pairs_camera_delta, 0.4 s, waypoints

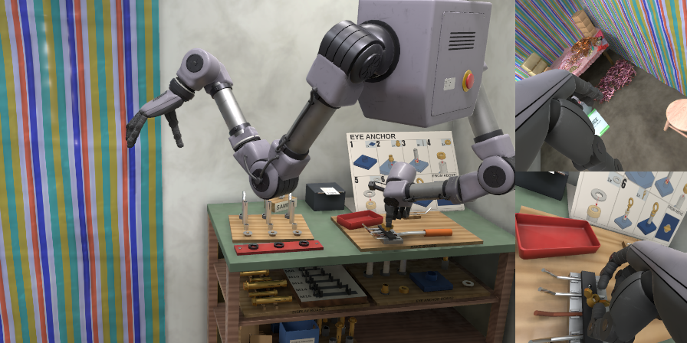R 419 173 1780, -11 95 30, 34 -25 91, 9, tips 16 29 108, 22 63 109, 5 44 74, -11 40 66, -27 37 59. L -252 -73 1384, -7 95 31, 100 4 8, 96, tips 15 12 123, 26 -105 124, 5 -106 125, -16 -106 122, -40 -102 103. Base. Camera 704, 3 -96 -28

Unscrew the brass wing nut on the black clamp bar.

R: position x=+1 y=+15 z=+5 rotation rx=+0.0 ry=+1.4 rz=+0.4 grip=-7 thumb thumb_x=+0 thumb_y=+5 thumb_z=+0 index index_x=+0 index_y=-5 index_z=+0 middle middle_x=+0 middle_y=+0 middle_z=-1 ring ring_x=+0 ring_y=+0 ring_z=+0 little little_x=+0 little_y=+0 little_z=-1 | L: position x=+0 y=+0 z=+0 | base forward=+0 left=+0 turn_left=+0.0
